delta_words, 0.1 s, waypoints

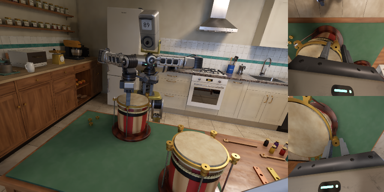R -56 321 727, 0 100 0, 11 0 -99, 23. L 51 327 912, 0 100 0, 91 0 -42, 34. Base. Camera 572, 3 36 93, 100 -8 0

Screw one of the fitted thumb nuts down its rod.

R down 5 close 23 L right 0 ccw 27 B500500500
